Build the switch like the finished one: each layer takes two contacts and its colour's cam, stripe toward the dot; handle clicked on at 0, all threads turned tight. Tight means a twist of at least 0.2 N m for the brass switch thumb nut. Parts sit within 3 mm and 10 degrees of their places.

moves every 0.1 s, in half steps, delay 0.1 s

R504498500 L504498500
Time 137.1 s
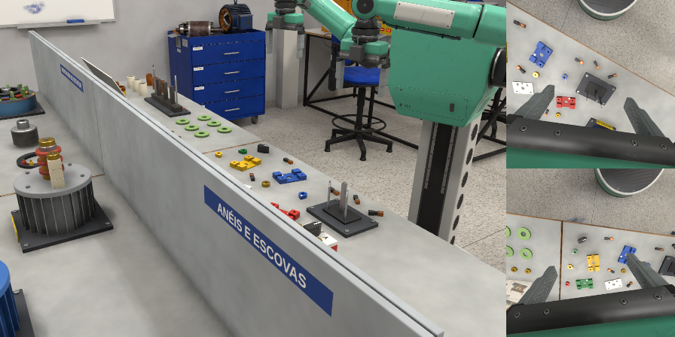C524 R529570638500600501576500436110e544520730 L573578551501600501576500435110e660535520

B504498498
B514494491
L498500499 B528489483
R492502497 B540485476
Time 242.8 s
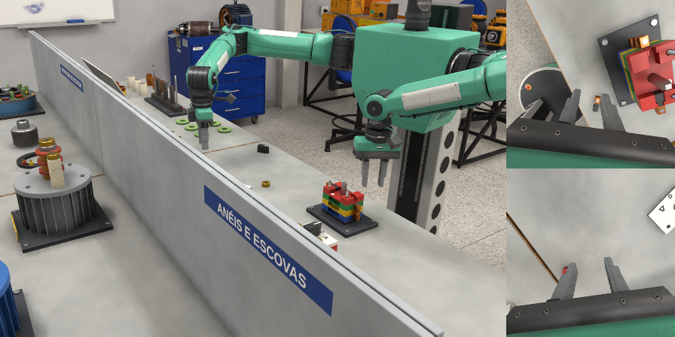C524 R460637608500600500534500406043e489566696 L581637536501600500400501500032e648546485

R447526545500480500500 L484528532
R470524524 L492522516
R490514508501496503500 L500512504
hold
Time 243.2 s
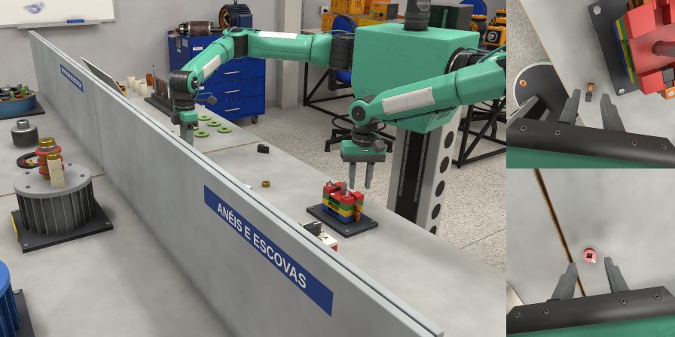C524 R449643616501600500546500411043e489568698 L577643542501600500400501500032e641549486

hold
hold
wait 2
R504498498 L504498498
R505496496 L505500496
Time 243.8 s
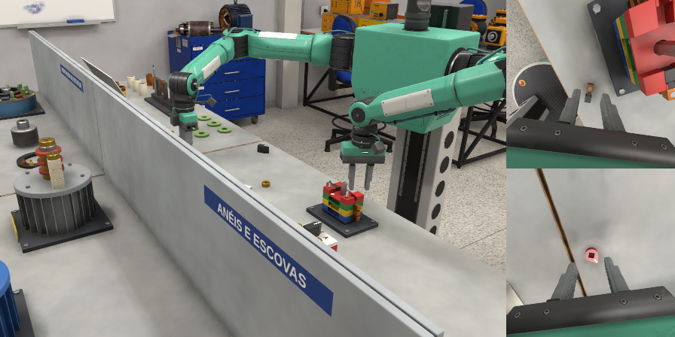C524 R449643616500600500546500411043e489568698 L577643542501600500400501500032e641549486

L504500498
hold
hold
L502512501
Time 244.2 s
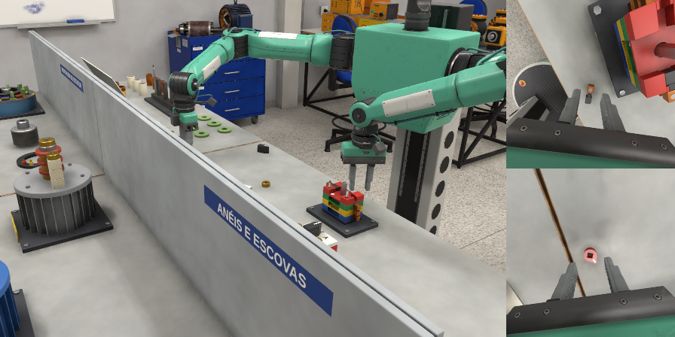C524 R449643615500600500546500411043e489568698 L578643541501600500400501500032e641549486

L502528501
R503498499 L503538499
L501540498
L502532501
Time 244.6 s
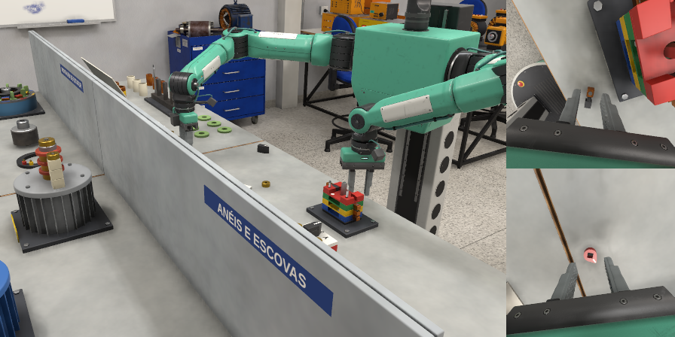C524 R449643615500600500546500411043e489568698 L578649541501600500400501500032e639554486

L503520502502502501468
L502510501
L503502499499500502500
hold
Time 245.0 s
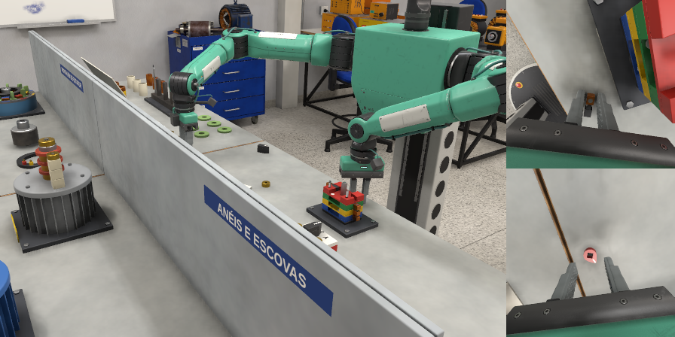C524 R449643615500600500546500411043e489568698 L578653542500600501400500501011e639556486

L503496499
L503480499
L501458498e512472500
L499430487500494500500e523460501
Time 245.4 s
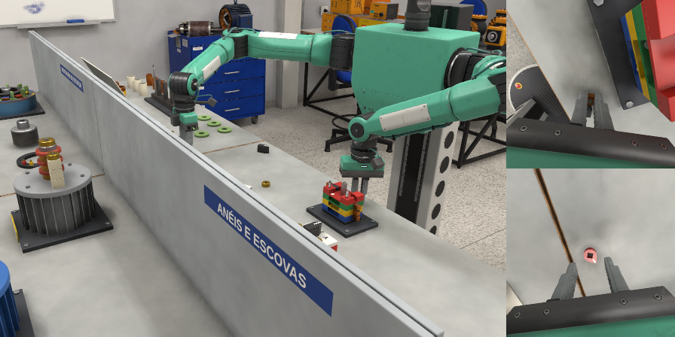C524 R449643615500600500546500411043e489568698 L578651541500600500400500500010e640553486

L496408469500486500500e540452500
L491402444500476500500e550454499
L487410425501468498500e554464497
L481426404500462500500e547478497
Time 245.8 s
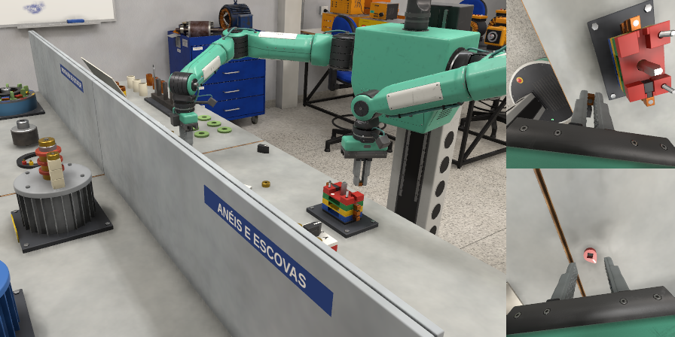C524 R449643615500600500546500411043e489568698 L576632533500600500401500487010e650543486

L479446396500460500500e537488498
L481476404500462500500
L485502424500464500500
L491524451499470502500
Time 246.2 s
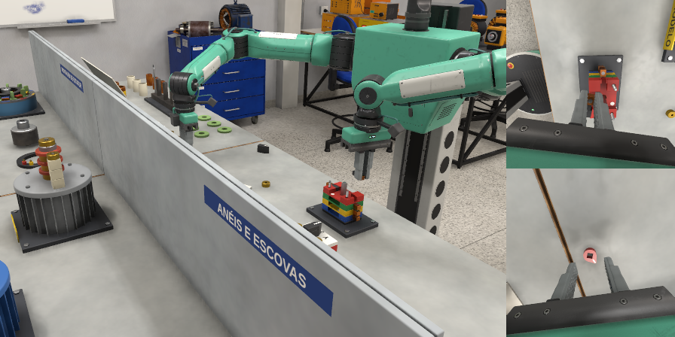C524 R449643615500600500546500411043e489569698 L571623512500600501408501460010e656543485

L497532479499480502500
L500522496499490502500
hold
hold
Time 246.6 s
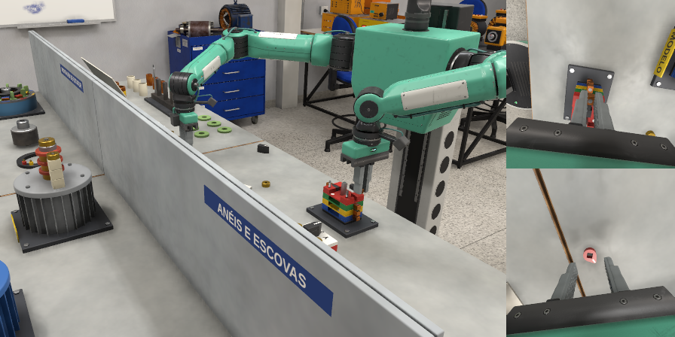C524 R449643615500600500546500411043e489568698 L570629508500600500414500448010e656545484

hold
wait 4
R502506501 L501504503
R502516501 L500508504
R502528501500498500500 L500512504
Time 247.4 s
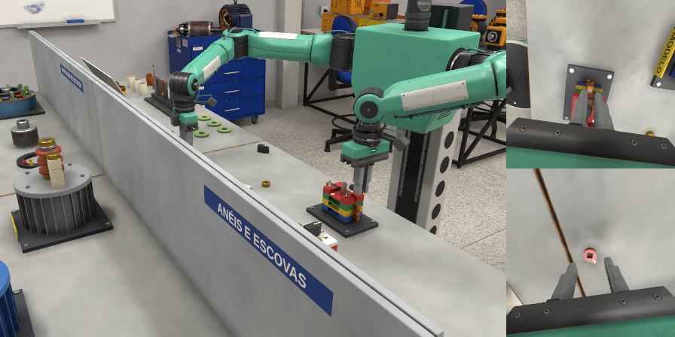C524 R449644615500600500546500411043e489569698 L570629508500600500414500448010e655545484

R503532502 L501512503
R503532502 L502518501
R502526501 L503524499500502500500
R502518501 L503522499
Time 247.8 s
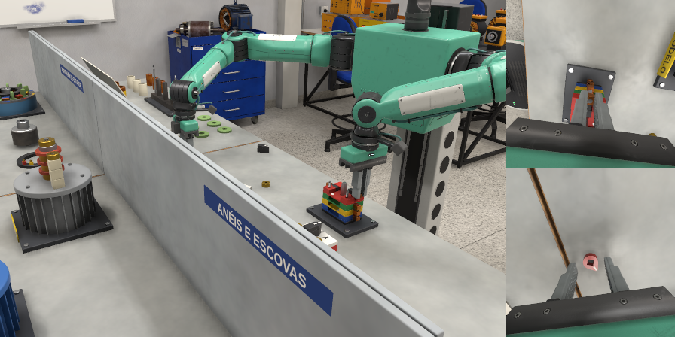C524 R449651616500600500547500412043e489572697 L569633508500600500414500448010e654547484

R503510499500500500460 L502514501500500500512
R503504499500500500460 L502506501
R503500499500500500463
hold
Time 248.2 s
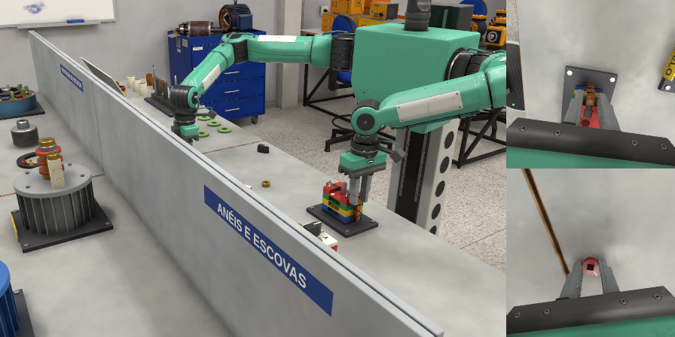C524 R449653616500600500547500412024e489573697 L569636508500600500414500449022e654548484

R503496499 L503494499
R507480497 L503480499
R514462490 L507464497500502500500
R540450468500504500500 L526458479498514499500e528480501
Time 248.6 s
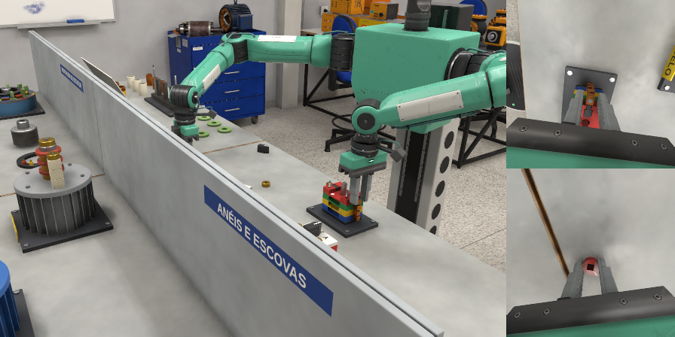C524 R450651615500600500547500412023e489571697 L569633508500600500414500449022e655547484

R567452448500510500500 L547462457498530499536
R586458430500516500500e493476460 L567474436500552500500
R596464422500522500500 L582484422500570500540
R598468418500528500500 L589494415500578500540
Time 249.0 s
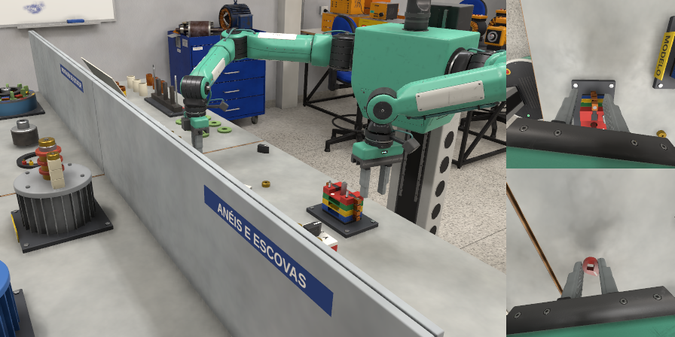C524 R464642603500600500539500408023e487567690 L580627498500600500403500475061e672548483

R597474420500532500500 L586500415500578500540e590526501
R597476420501532498500 L579510422499580497520e576524504
R596474422499532497500 L569516435498578499500e561524506
R596474422498532499500 L548522455498560499500
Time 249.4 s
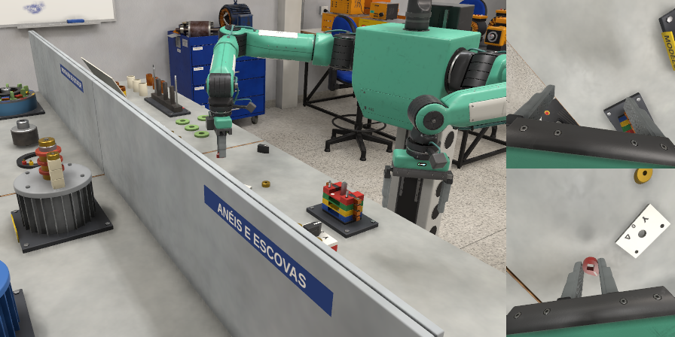C524 R485636585500600501517501401023e486563675 L597628481500600500405500533110e690553484

R596474422500532500500 L528522475498542499500
R596476422500532500500 L510516492498522499500
R596474422498532499500
R596472422498532499500e522480400
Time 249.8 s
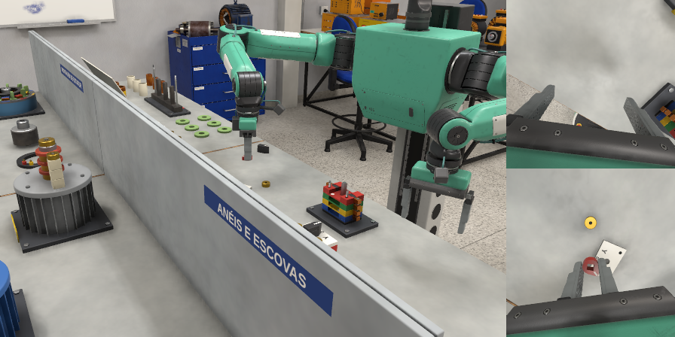C524 R505631568500600500493500400023e488561656 L602632475500600500417500556110e693556484

R598472423498532499500 L502496504500500500500
R598474423500532500500
R596476422500532500500
R596474422498532499500
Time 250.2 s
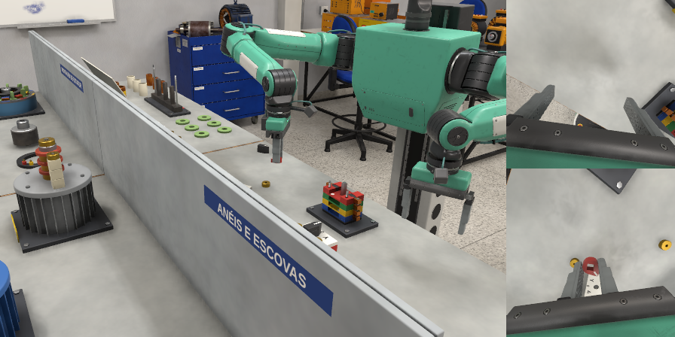C524 R526626551500600501470501405023e495557634 L603632475500600500417500556110e693556484

R596474422498532499500
R595474423498532499500
R594476425500530500500e567484408
R589484429500524500500
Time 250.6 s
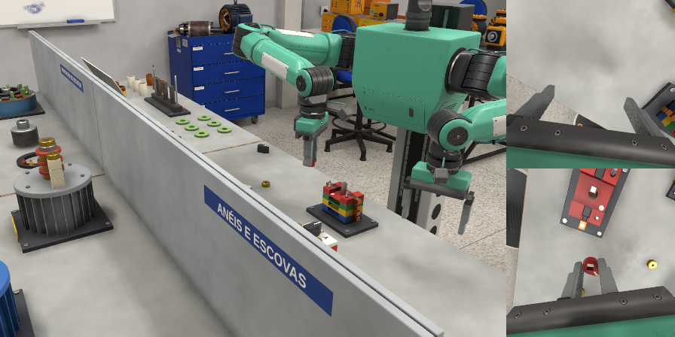C524 R546621533500600500448501414023e508554614 L603632475500600500417500556110e693556484

R580494435497518501500
R555508455497512501500
R532516476498506499500
R512512493
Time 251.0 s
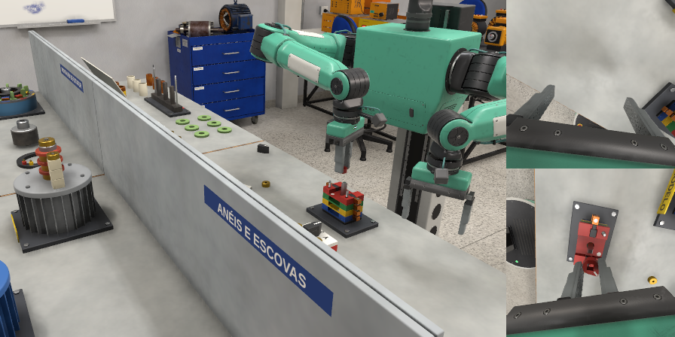C524 R561621521500600500438500421023e518554602 L603632475500600500417500556110e693556484

R502504501
hold
hold
R501498503
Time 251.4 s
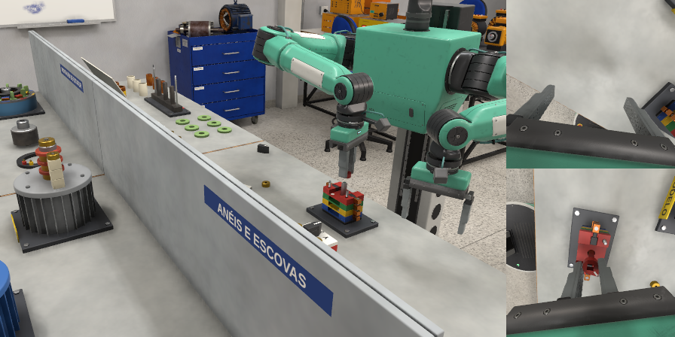C524 R562622520500600500438500421023e518555602 L603632475500600500417500556110e693556484

hold
R500498504 L498498503
R498498506 L498496503
hold
hold
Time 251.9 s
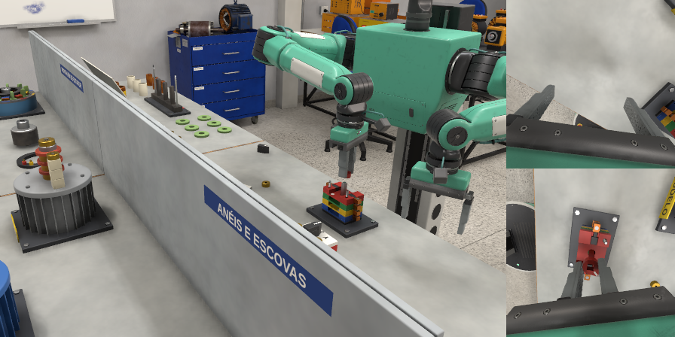C524 R562622520500600500438500421023e518555602 L602632475500600500417500556110e693556484

hold
R498508503
R498518503
R498522503 L500498504
R499520502
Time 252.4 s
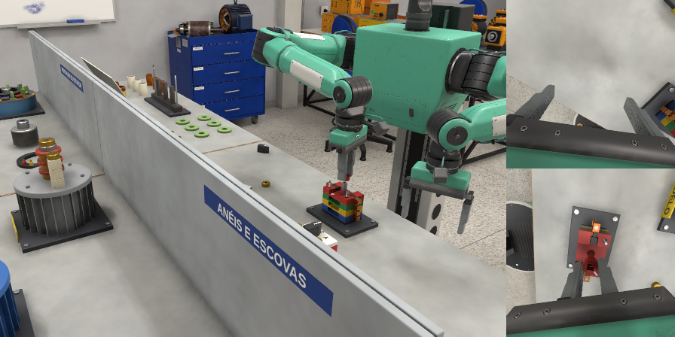C524 R561626520500600500438500421023e517557602 L602632476500600500417500556110e693556484

R501524503
R501528503
R501530503
R501530503
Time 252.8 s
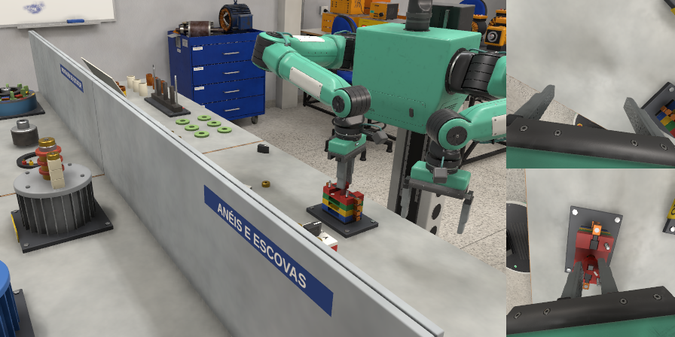C524 R561632520500600500438500421023e517560601 L602632476500600500417500556110e693556484

R501522503
R501512503500500500510
R501504503500500500509
hold
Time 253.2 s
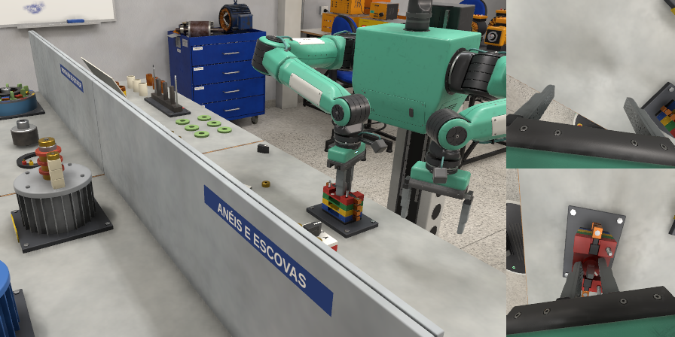C524 R561635520500600500438500421033e517562601 L602632476500600500417500556110e693556484

hold
R500494504 L501496503
R500476504 L498482503
R500456504 L492466509
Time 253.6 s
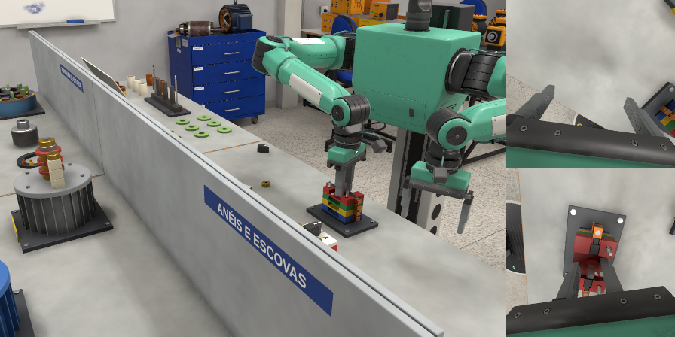C524 R561634521500600500438500421032e517561601 L602631476500600500417500556110e693555484

R494440513500498500500 L474454526
R484438528500496500500 L454454542
R461452556500484500500 L431464558e431470493
R445474586500470500500 L416478567e411468494
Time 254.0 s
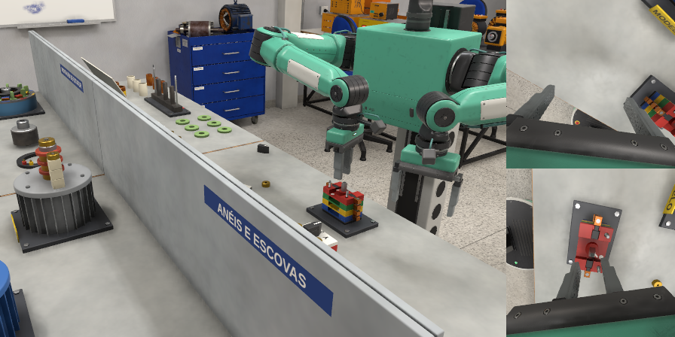C524 R557622526500600500442500418032e512555608 L593622483500600500417500556110e684550483

R431492606500456500500 L410492573e402474496
R428502611500444500505 L413498572e400482500
R427506612500440500500 L414502573e400486504
R429508614500438500503 L415504572e398490510
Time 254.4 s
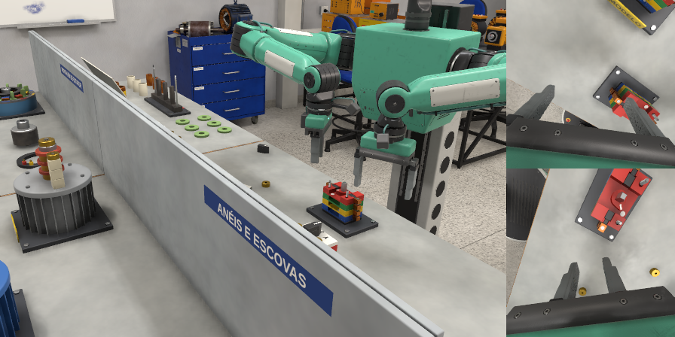C524 R542622549500600499477499403037e497554630 L574622498501600500417501556110e663545483

R429508614502438501500e452510619 L413502572e395494515
R427510612502438501503e460510620 L413502572e396496521
R426508614502436501500e468512627 L413502572e395498525
R428508615502436501500e477516631 L413502572e397502531
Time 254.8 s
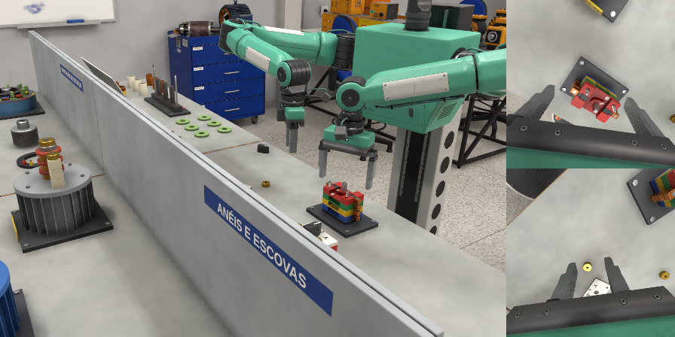C524 R527624573500600500523500403043e488557657 L555623513501600500417501556110e641544488

R429508614502438501500e486518632 L414502573e401504536
R429510609502440501500e496520628 L415502572e405508541
R434516602500444500500e504522622 L415500569e406508546
R443522592500450500500e511522605 L415502569e407512552
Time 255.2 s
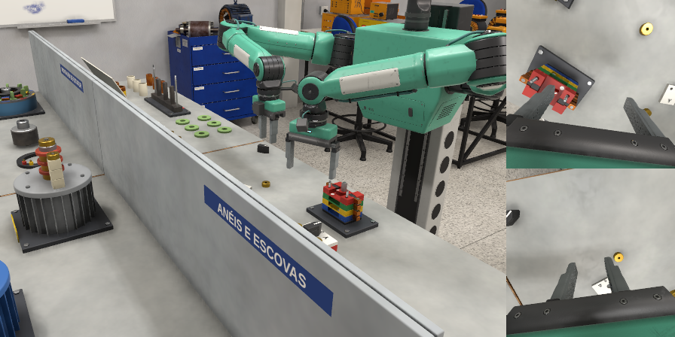C524 R512626596500600499562499422043e487561685 L536623528501600500417501556110e620544497

R461526563502464501500 L415502569e408516557
R477526535502480501500 L417502570e412518562
R491516513502492501500 L416504567e416520567
R501504503 L416504567
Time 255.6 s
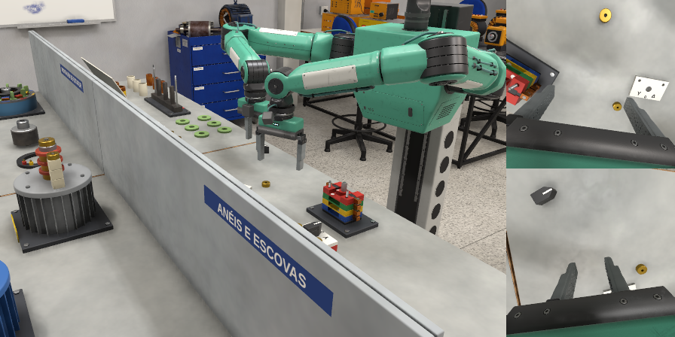C524 R505632606500600500575500434043e489564696 L517624543501600500417501556110e602547510

L417504570
L417510570
L422526566
L429544559
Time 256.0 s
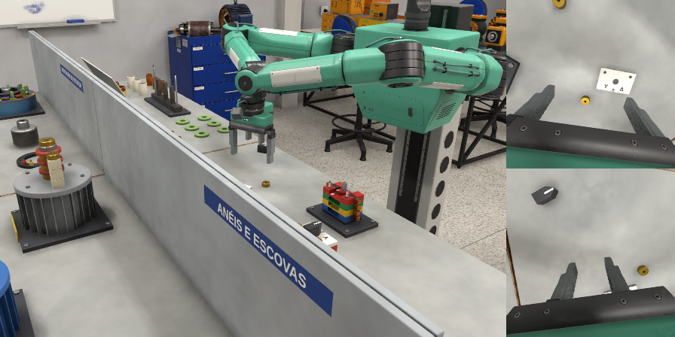C524 R505632606500600500575500434043e489564696 L499628558501600500417501556110e585554528

R503498499 L449558541
L469566525
L486556510501500503500
L496538502
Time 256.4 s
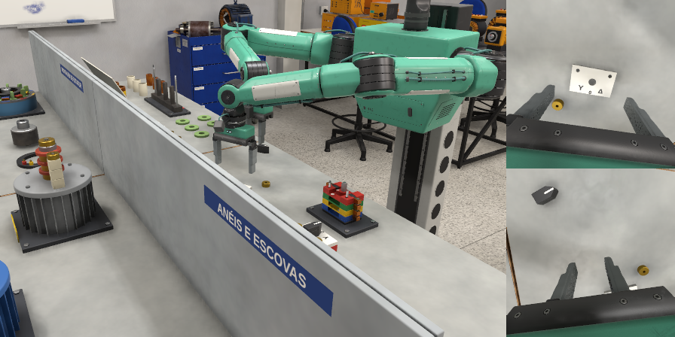C524 R505632606500600500575500434043e489564696 L490641565501600500417501556110e578565539

L501518498
L503504499
hold
hold
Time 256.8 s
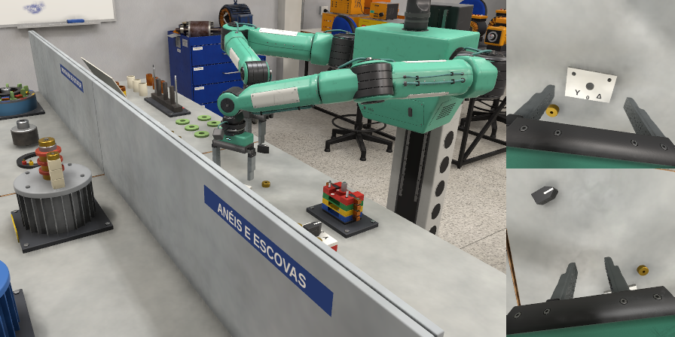C524 R506632606500600500575500434043e489564696 L490643565500600500417500556110e578566539

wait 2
R504498498 L504498498
L507498497
R504498498
hold
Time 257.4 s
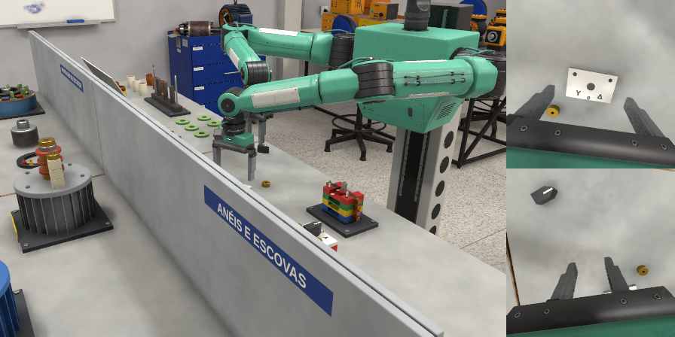C524 R506632605500600500575500434043e489564695 L491643564500600500417500556110e578566538

hold
hold
L503510499
L503526499
L502538501
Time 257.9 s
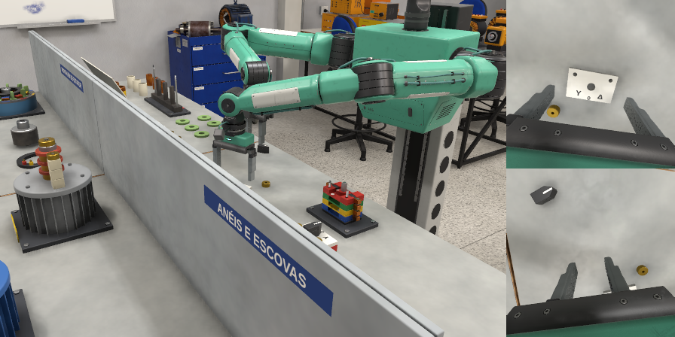C524 R506632605500600500575500434043e489564695 L491645564500600500417500556110e578568539

L502540501
L503532499
L503520499500502500460
L503508499500502500460
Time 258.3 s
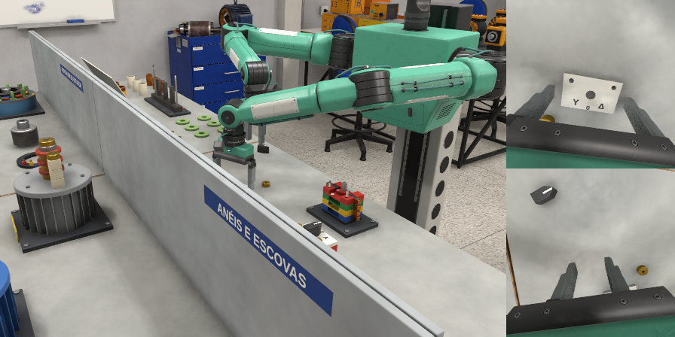C524 R506632605500600500575500434043e489564695 L490653564500600500417500556108e577572540

L504502500500500500460
L504500500499500502490
L503496499499500502490
L503482499500500500490
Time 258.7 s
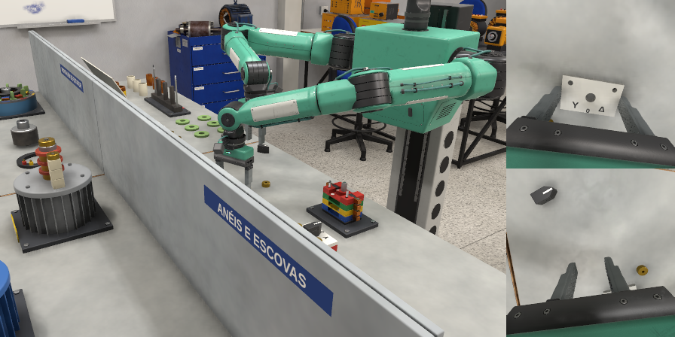C524 R506632605500600500575500434043e489564695 L491653564500600500418500557089e577572540

L507458497
L521430490
L539412477500504500500
L563414462500510500500
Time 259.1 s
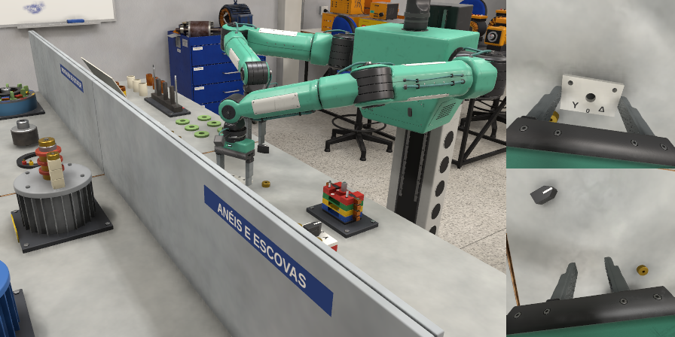C524 R506632605500600500575500434043e489564695 L493643563500600499418500557089e580563534

R504496498 L583426446500514500500
R504488493 L598448437503516499500e574448408
R505480484 L603462433501518498500e580456414
R511482464 L607470431501518498500
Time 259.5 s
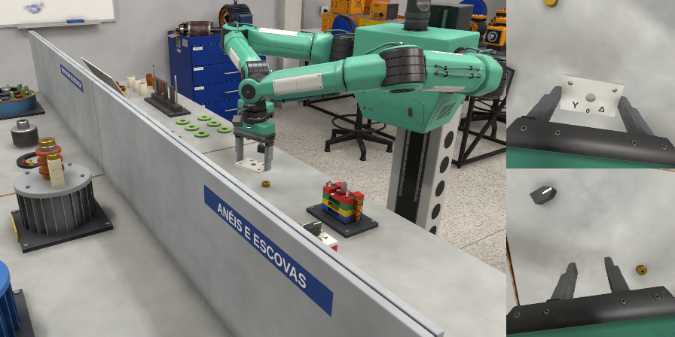C524 R506630604500600500575500434043e488563694 L510630551499600500424500565089e597551514

R515494443 L607474431501518498500
R521508423 L608474429501518498500
R523520413 L607474431499518497500
R524528408 L607474431498520499500
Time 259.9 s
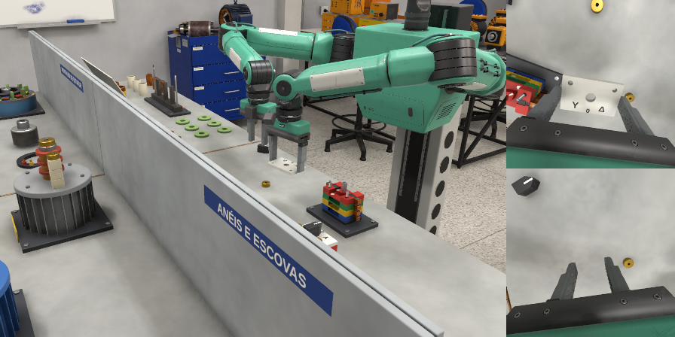C524 R509631591500600500575500434043e486563677 L532624537500600500434500575089e618545498

R521532413e502512401 L606476433500520500500e608486448
R519536427 L601484437501518498500
R516536442 L592494443499516497500
R510532466 L565508459499510497500
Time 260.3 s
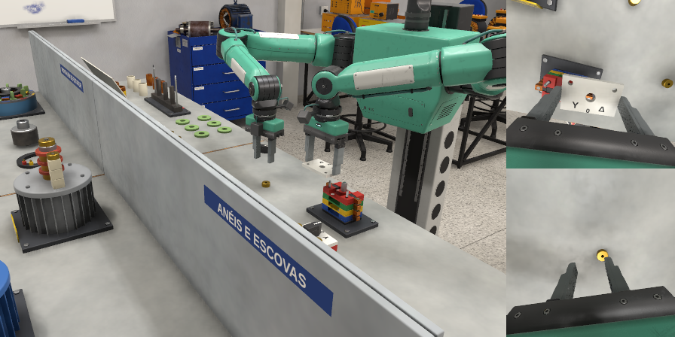C524 R513638574500600501575500434043e487566659 L553620523500600500445500583089e640543488

R505524484 L537516476500506500500
R502514497 L516512494
L504504500
R501498503
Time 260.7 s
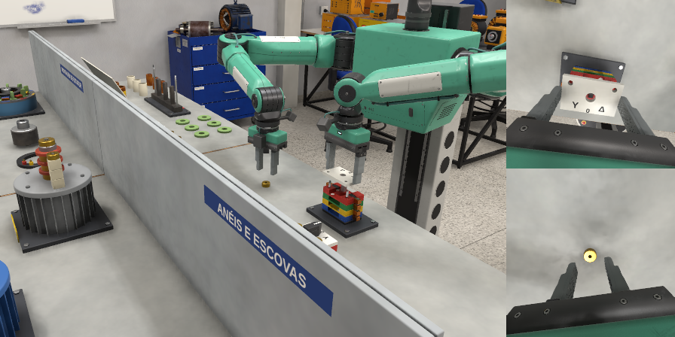C524 R514643570500600500575500434043e487568657 L560623518500600500448500585089e645545486

L502498501
hold
hold
R501498503
L499498502
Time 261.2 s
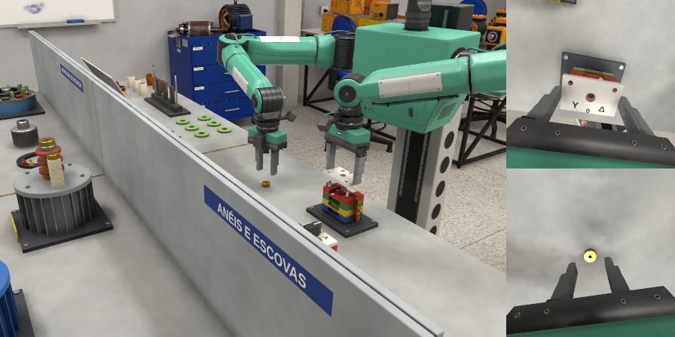C524 R514643570500600500575500434043e487568657 L560623518500600500448500585089e645545486

R501498503
L501498503
hold
hold
L507502507499500494500
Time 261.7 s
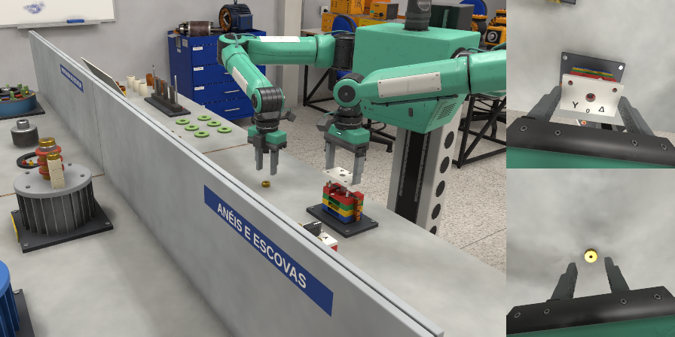C524 R514643570500600500575500434043e487568657 L560623518500600500448500585089e645545486

L512506510498500489500
L511510512497500491500
L509510508499500494500
L506510506499500497500
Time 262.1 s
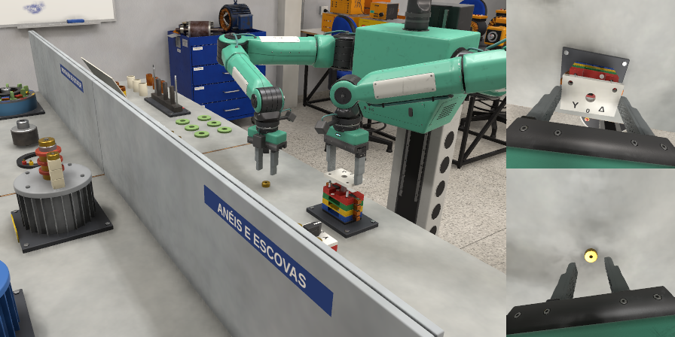C524 R514643570500600500575500434043e487568657 L562625520506600499448504585089e642545487

L503508502
R500506500 L502508501
R500516500 L502510501
R502528501 L500520500
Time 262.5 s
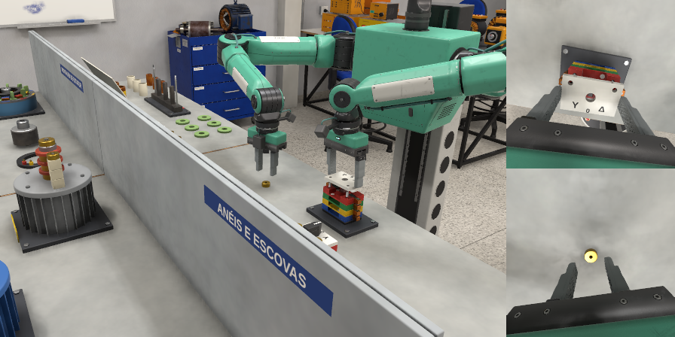C524 R514645570500600500575500434043e487569657 L562627520506600498448505585089e641546487

R502532501 L499526502
R502532501 L499522502
R500526500 L502512501
R499518502 L502504501505500503500e504504498
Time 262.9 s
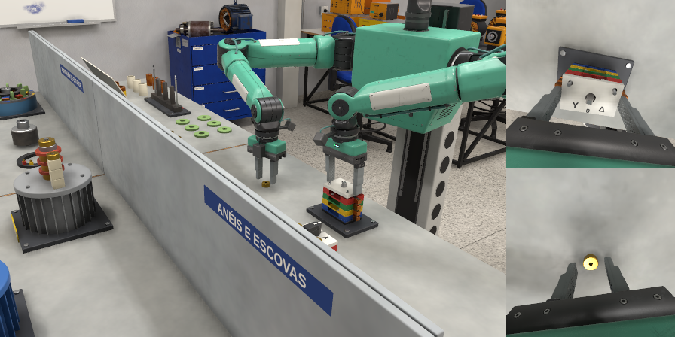C524 R514651570500600500575500434043e487573656 L562632520506600499448504585089e641549487

R501512503500498500460 L502506501508500503512
R502506501500498500460 L503504499506500502500
R502500501500500500460
R502498501500500500476 L502498501
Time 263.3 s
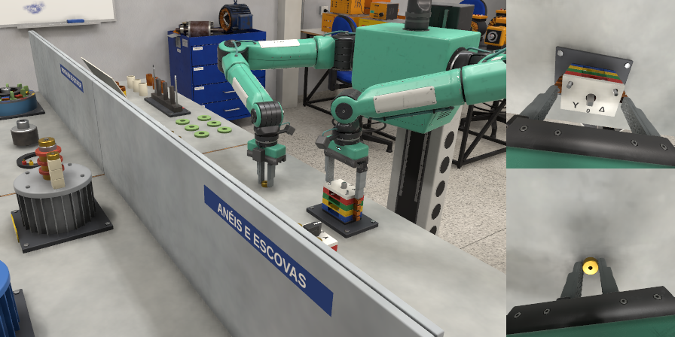C524 R513653570500600500576500435024e487573656 L562633520504600503448500585101e642549486

R502494501 L502494504
R506480499 L502476501
R511462490500498500500 L505458492
R528446471500488500500 L517448463499496502500
